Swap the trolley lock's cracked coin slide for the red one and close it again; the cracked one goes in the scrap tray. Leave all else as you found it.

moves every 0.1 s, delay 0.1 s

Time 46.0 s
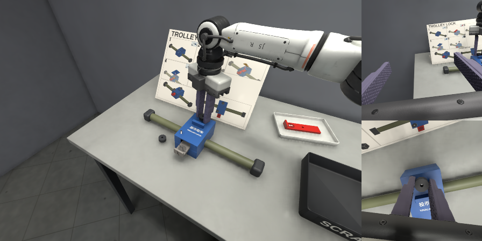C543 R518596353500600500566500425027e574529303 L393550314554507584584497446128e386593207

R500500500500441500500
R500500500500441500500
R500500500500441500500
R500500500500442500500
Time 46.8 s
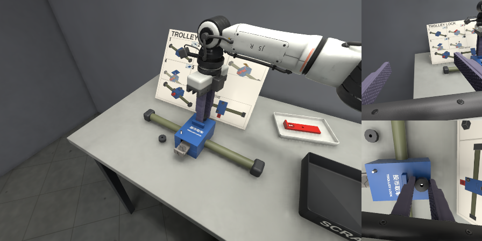C543 R518596353500600500561500579027e574531303 L393550314554507584584497446128e386593207

R500500500501441500500
R500500500501441500500
R500500500500442500500
R500500500500442499500
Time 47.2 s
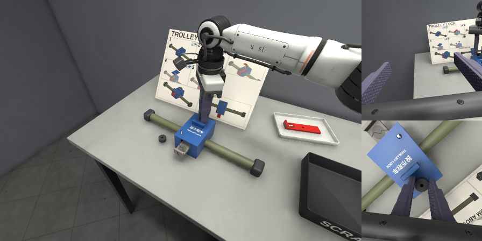C543 R518596353500600500478500597027e574532303 L393550314554507584584497446128e386593207

R500500500501441500500
R500500500500441500500e501497499
R500500500500441500500
R500500500500445500510
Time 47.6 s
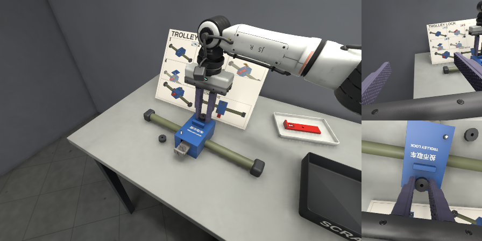C543 R518596353500600500411500545027e574532303 L393550314554507584584497446128e386593207

R500500500500466500506
R500500500500488500500
hold
hold
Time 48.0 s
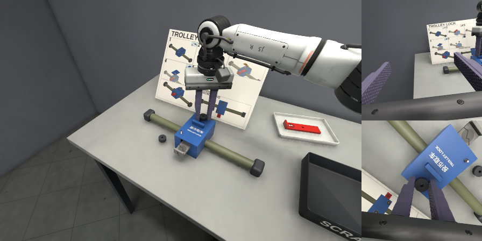C543 R518596353500600500400500493035e574532303 L393550314554507584584497446128e386593207

hold
hold
hold
R500493500500525500500
R500487500500550500500
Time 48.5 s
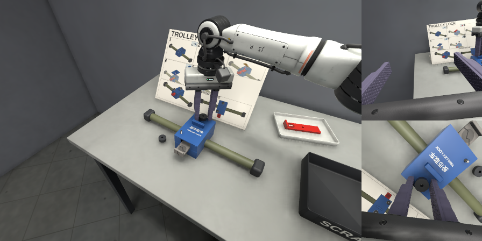C543 R518596353500600500400500494033e574532303 L393550314554507584584497446128e386593207

R500490500500558500500
R500497500500558500500
R500500500500558500500
R500500500500559500500
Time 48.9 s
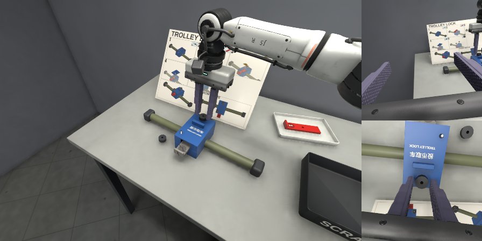C543 R518588354500600500427500568033e573526303 L393546316554507584584497446128e385589208

R500500500500559500500
R500500500500558500500
R500500500500558500500
R500500500500559501500
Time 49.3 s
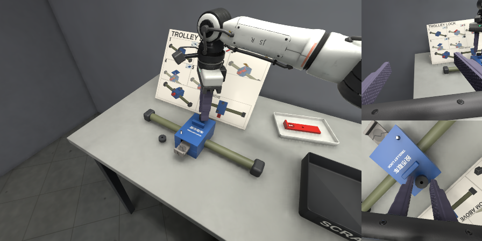C543 R518593353500600500505500600033e573530303 L393550314554507584584497446128e386593207

R500500500500559501500
R500500500500558500500
R500500500500558500500e499494500
R500500500500559500500
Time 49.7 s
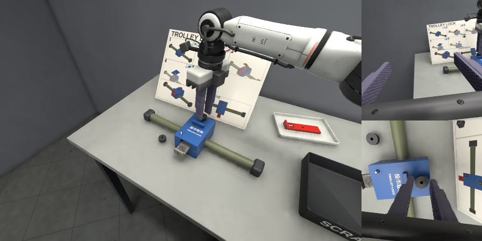C543 R518592353500600500580500559033e574529303 L393550314554507584584497446128e386593207

R500499500500559500500
R500500500500558500500
R500500500500558500500
R500501500500559500500
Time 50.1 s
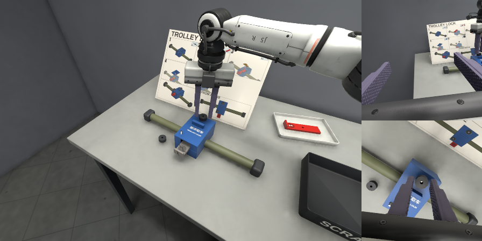C543 R518593353500600500597500476033e573527303 L393550314554507584584497446128e386593207

R500507500500559500500
R500513500500555500490
R500510500500534500500
R500503500500512500500
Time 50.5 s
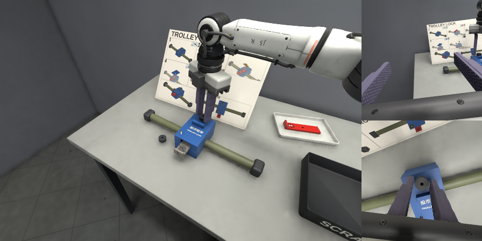C543 R518595353500600500544500410033e574528303 L393550314554507584584497446128e386593207

hold
hold
hold
R500500500500496500495
R500500500500476500500
